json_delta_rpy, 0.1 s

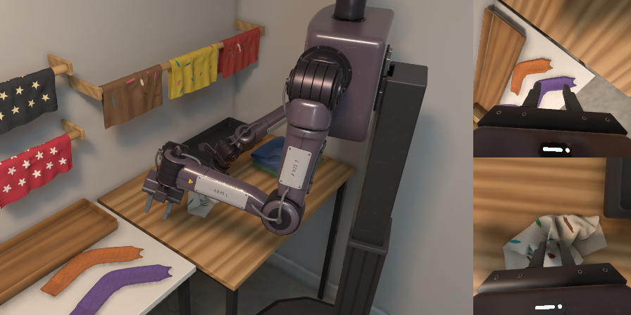R 474 -100 837, 41 -6 -91, -14 -99 0, 28. L 475 248 991, 30 7 -95, -93 -19 -31, 44. Base. Camera -69 1097 1822, 28 -79 -54, -93 -36 3

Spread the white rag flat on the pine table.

{"right": {"position": {"x": 0.0, "y": 0.0, "z": 1.2}}}
